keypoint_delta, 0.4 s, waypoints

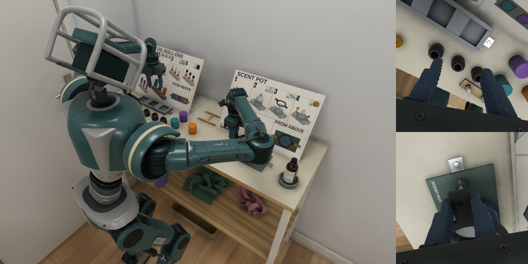R 146 778 901, 0 100 0, 60 0 80, 23. L -233 688 1201, 1 100 -2, 95 -1 -31, 50. Base. Camera 855, -1 64 77, 100 2 0

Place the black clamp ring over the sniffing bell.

R499513500506499507495499492 L500500500 B500500500
